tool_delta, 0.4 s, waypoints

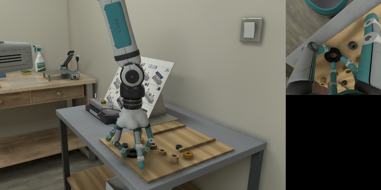R -29 390 758, 0 100 0, 83 0 55, 42, tips 0 -28 146, 106 -34 135, 17 24 146, -18 25 146, -105 -34 136. Base. Camera 413, 0 26 97, 100 -1 0

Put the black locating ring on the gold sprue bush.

R503500491500500500485t500512495i491503507m494491496r506491496l507502505 B500500500
